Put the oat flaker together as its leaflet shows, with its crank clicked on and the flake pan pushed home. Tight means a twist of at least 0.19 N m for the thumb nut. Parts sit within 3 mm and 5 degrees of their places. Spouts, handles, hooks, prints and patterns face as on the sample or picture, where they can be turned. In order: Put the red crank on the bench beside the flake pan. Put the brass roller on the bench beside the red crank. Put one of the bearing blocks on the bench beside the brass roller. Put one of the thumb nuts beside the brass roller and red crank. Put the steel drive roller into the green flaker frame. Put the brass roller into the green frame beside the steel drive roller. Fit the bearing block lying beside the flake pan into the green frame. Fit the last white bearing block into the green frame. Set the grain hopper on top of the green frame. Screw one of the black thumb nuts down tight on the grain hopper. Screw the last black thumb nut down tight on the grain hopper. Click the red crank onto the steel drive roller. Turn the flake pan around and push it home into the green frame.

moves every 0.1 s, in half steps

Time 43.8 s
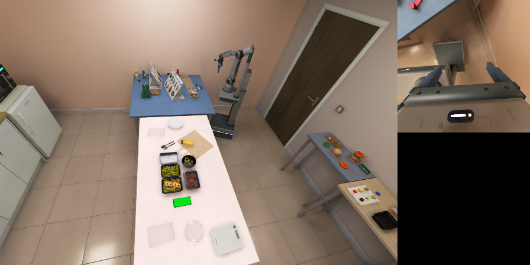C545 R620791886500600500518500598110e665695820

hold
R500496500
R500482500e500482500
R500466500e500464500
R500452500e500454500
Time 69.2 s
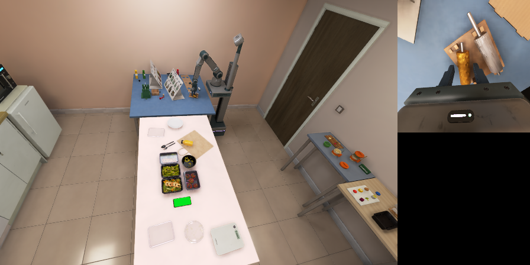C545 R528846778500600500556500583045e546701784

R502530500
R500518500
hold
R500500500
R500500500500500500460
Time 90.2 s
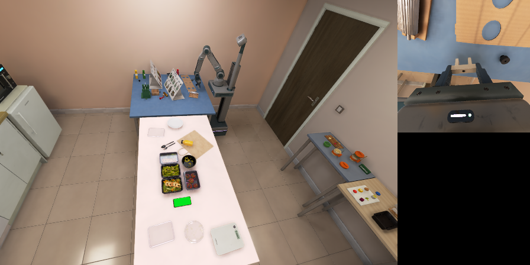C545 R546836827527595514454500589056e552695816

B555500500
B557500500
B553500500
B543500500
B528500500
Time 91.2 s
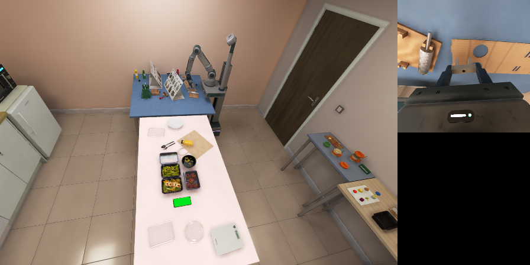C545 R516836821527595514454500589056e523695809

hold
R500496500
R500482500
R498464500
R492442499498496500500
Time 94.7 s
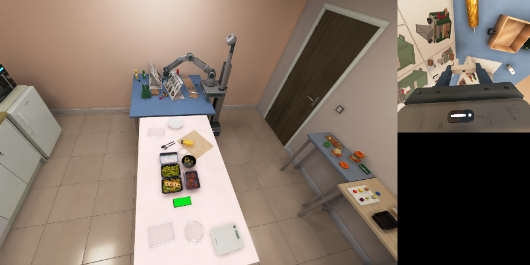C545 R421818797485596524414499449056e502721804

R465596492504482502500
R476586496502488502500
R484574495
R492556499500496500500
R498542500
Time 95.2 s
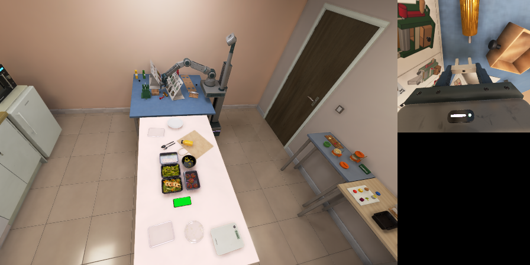C545 R414842795481595524421500439056e495737801

R500522502
hold
R500498500
hold
R500500500
R500504500
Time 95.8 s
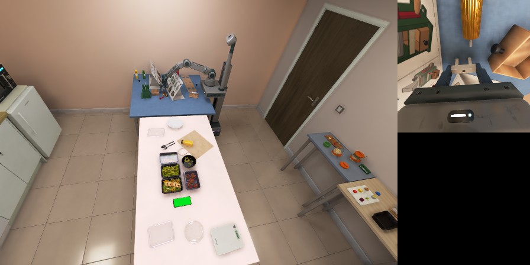C545 R414845795481595524421500439056e495739801

R500508500
R500510500
R500508500
R502510500
R500510500
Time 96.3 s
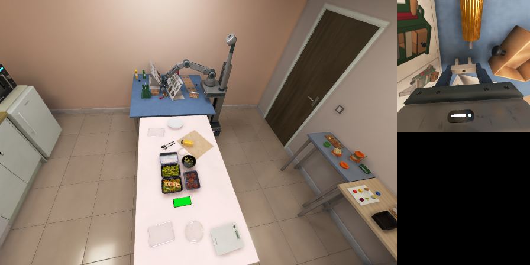C545 R414847795481595524421500439056e494740801

R500510500
R502500500
hold
hold
hold
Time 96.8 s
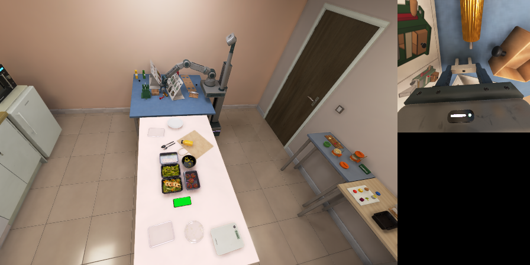C545 R414847795481595524421500439056e494740801

hold
hold
R500500502500500500520
hold
hold
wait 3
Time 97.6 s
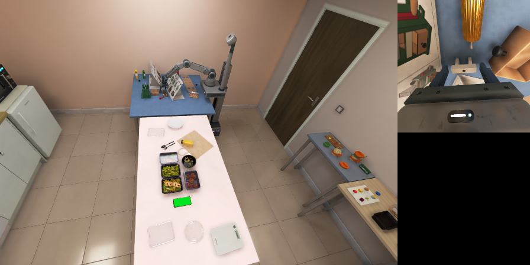C545 R414847796481595524421500439076e494740801

R504484496
R507464491
R512436493500504500500
R516418503498508500500
R531408516496516500500
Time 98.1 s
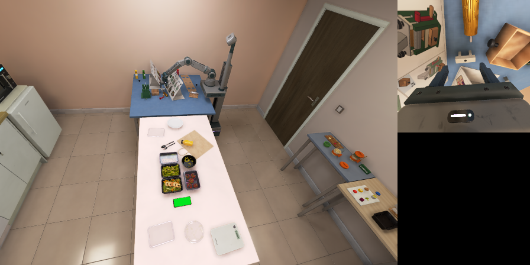C545 R417833795482595524419499442076e497731801

R546406527492524501500
R554406528492530501500
R556406530492530501500
R556408530492530499500
R556406532492530499500
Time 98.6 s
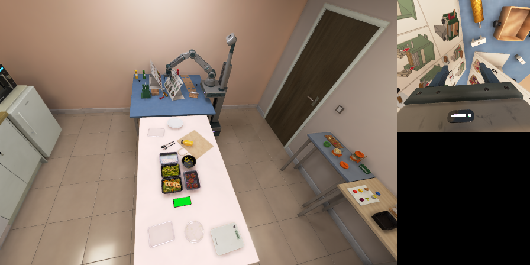C545 R430809803487597521407495464076e510709807

R554406532492532499500
R554406530494532498500
R554406530494530498500
R556408530494530498500
R560412532494532498500
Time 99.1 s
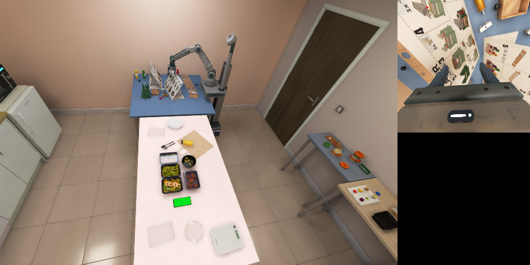C545 R445785810493598518401494491076e527693812

R563422536494536498497
R565440538494536498500
R567460538494538496497
R569484538494538496500
R567504538496538496496
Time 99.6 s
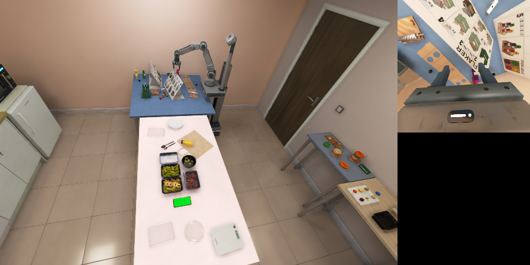C545 R462775820500599514403496524066e542683814

R569524538496538496500
R569538538498538496495
R569546538498538496500
R569550538498536496496
R569550538498538496500
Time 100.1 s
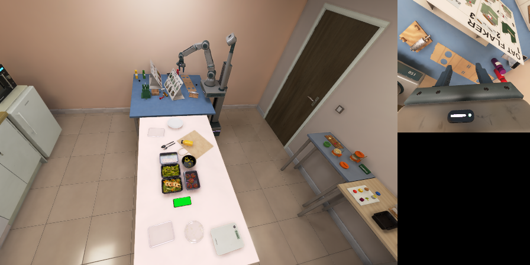C545 R479785830507599510416500554057e549680815

R569550538498538494497
R567552538500538494500
R567552538500538494500
R569552538500538494500
R571552537502536494497
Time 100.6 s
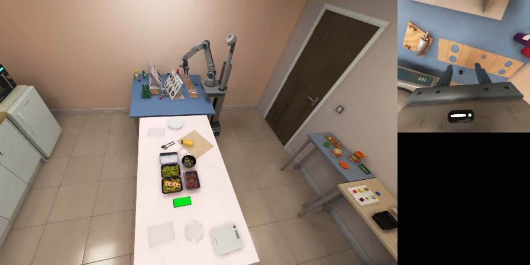C545 R497799840515599506440504580051e550680818

R569554538502536494500
R567554536502536494500
R569554538504538494500
R569554538504538494500
R569554538503538492500
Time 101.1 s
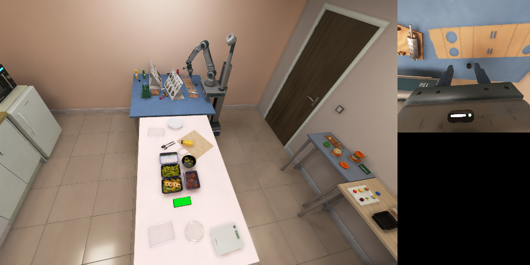C545 R512811848521598502466505594051e546682823

R569554538503536492500
R567554538505536492500
R569556536505536492500
R567560536505536492500
R564564534505534492500
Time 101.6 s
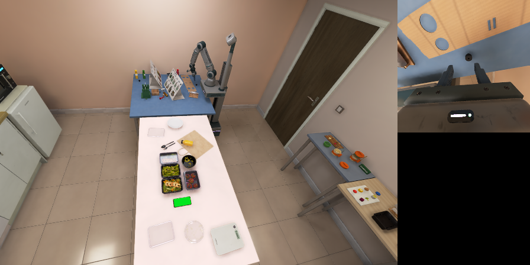C545 R531828859529596497502502600051e537689833

R552568527506524494500
R537570516504514496500
R520558507502508498500
R510542501
R504520500
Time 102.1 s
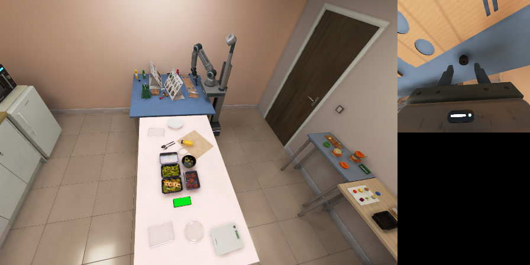C545 R539842862531595496512500599051e527701842

hold
R500500500
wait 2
R500512500
R500522500500502500500
R500530502
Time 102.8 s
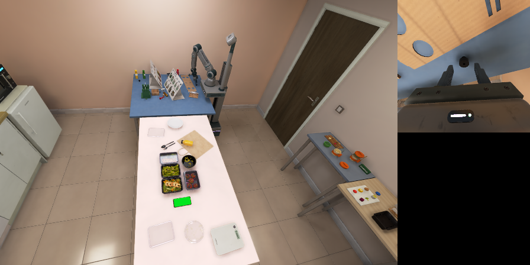C545 R539845862531595496512500599051e525704844

R504530502500502502500
R508528499
R508522499
R502514500
hold
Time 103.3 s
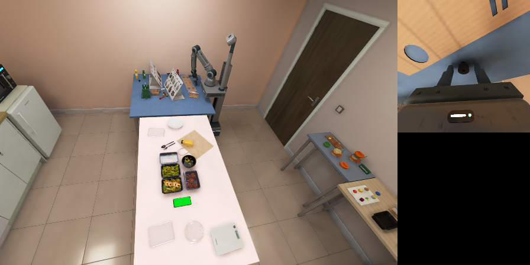C545 R540851862530595496513500599051e522709848

hold
R500498500500500500460
R500498500500500500460
R502500500500500500460
hold
